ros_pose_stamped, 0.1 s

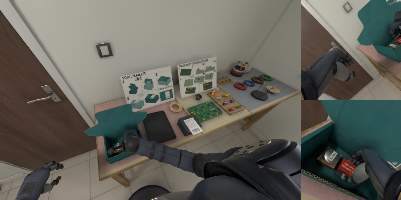R 446 -29 37, 0 0 -100, 100 -3 0, 54, tips 15 12 124, 21 81 125, 4 81 125, -13 82 122, -27 83 109. L 371 287 176, 41 -11 -91, -87 24 -42, 24, tips 15 -27 124, 21 -66 126, 4 -66 125, -12 -67 122, -28 -69 109. Base. Camera 124 -32 736, 63 -27 -72, -40 -92 0
right_pose: {position: {x: 0.4464, y: -0.0287, z: 0.0374}, orientation: {x: 0.716, y: 0.698, z: -0.001, w: 0.002}}
right_gripper: {position: 0.0539}
right_thumb: {thumb_x: 0.0148, thumb_y: 0.0122, thumb_z: 0.1243}
right_index: {index_x: 0.0209, index_y: 0.0810, index_z: 0.1254}
right_middle: {middle_x: 0.0037, middle_y: 0.0811, middle_z: 0.1253}
right_ring: {ring_x: -0.0125, ring_y: 0.0817, ring_z: 0.1221}
right_little: {little_x: -0.0275, little_y: 0.0830, little_z: 0.1093}
left_pose: {position: {x: 0.3714, y: 0.2870, z: 0.1765}, orientation: {x: -0.594, y: 0.775, z: -0.172, w: 0.133}}
left_gripper: {position: 0.0239}
left_thumb: {thumb_x: 0.0152, thumb_y: -0.0273, thumb_z: 0.1244}
left_index: {index_x: 0.0209, index_y: -0.0660, index_z: 0.1257}
left_middle: {middle_x: 0.0041, middle_y: -0.0664, middle_z: 0.1254}
left_ring: {ring_x: -0.0124, ring_y: -0.0670, ring_z: 0.1217}
left_little: {little_x: -0.0277, little_y: -0.0687, little_z: 0.1092}
base: {forward: 0.0000, left: 0.0000, turn_left: 0.000}

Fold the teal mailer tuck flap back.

right_pose: {position: {x: 0.4464, y: -0.0286, z: 0.0753}, orientation: {x: 0.716, y: 0.698, z: 0.000, w: 0.002}}
right_gripper: {position: 0.0536}
right_thumb: {thumb_x: 0.0148, thumb_y: 0.0130, thumb_z: 0.1243}
right_index: {index_x: 0.0209, index_y: 0.0814, index_z: 0.1255}
right_middle: {middle_x: 0.0037, middle_y: 0.0812, middle_z: 0.1253}
right_ring: {ring_x: -0.0125, ring_y: 0.0819, ring_z: 0.1221}
right_little: {little_x: -0.0274, little_y: 0.0825, little_z: 0.1093}
left_pose: {position: {x: 0.3713, y: 0.2869, z: 0.1766}, orientation: {x: -0.594, y: 0.775, z: -0.172, w: 0.133}}
left_middle: {middle_x: 0.0041, middle_y: -0.0668, middle_z: 0.1254}
left_little: {little_x: -0.0276, little_y: -0.0686, little_z: 0.1092}
base: {forward: 0.0001, left: 0.0000, turn_left: 0.000}
